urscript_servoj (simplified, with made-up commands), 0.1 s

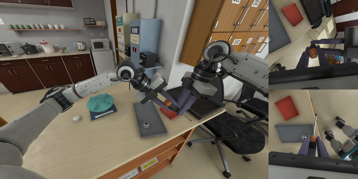R joints 92 19 -73 76 -84 101 128, 505 -48 219, -7 18 -98, -93 -36 0, 26. L joints 70 38 -58 111 -97 63 88, 491 -12 244, 28 -71 -64, 23 -60 77, 28. Torso joints 364. Base. Camera 152 33 532, 77 32 -56, 38 -92 0
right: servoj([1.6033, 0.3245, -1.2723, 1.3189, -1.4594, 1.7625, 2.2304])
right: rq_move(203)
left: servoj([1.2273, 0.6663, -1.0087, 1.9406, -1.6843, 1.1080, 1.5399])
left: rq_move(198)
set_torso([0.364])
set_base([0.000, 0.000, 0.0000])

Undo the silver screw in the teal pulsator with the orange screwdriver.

right: servoj([1.6046, 0.3226, -1.2729, 1.3185, -1.4597, 1.7637, 2.2313])
right: rq_move(255)
left: servoj([1.2247, 0.6694, -1.0068, 1.9430, -1.6832, 1.1048, 1.5389])
left: rq_move(218)
set_base([0.000, 0.000, -0.0579])
